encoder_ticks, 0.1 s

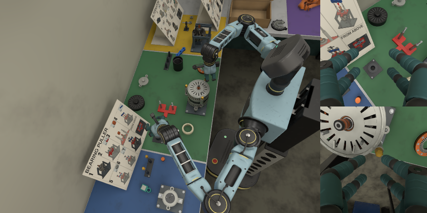R joints 88 42 -79 121 -83 102 -43, 365 -120 200, -7 -5 -100, 53 -85 0, 24, tips 19 -20 131, 19 20 131, -19 20 131, -19 -20 131. L joints 81 91 -76 126 -95 53 -78, 494 298 236, 61 -28 -74, -42 -91 0, 47, tips 19 32 131, 19 -32 131, -19 -32 131, -19 32 131. Torso joints 707. Base. Camera 168 585 1198, 32 -36 -88, -87 -48 -12
3051,2526,1147,3421,1106,3211,1561,24,19,-20,131,19,20,131,-19,20,131,-19,-20,131,2967,3086,1189,3482,965,2647,1166,47,19,32,131,19,-32,131,-19,-32,131,-19,32,131,707,0,0,2048

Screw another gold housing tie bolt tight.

3091,2452,1138,3393,1133,3217,1487,24,19,-21,131,19,20,131,-19,20,131,-19,-20,131,2966,3085,1188,3481,964,2646,1166,47,19,32,132,19,-32,131,-19,-32,131,-19,32,131,708,0,0,2048
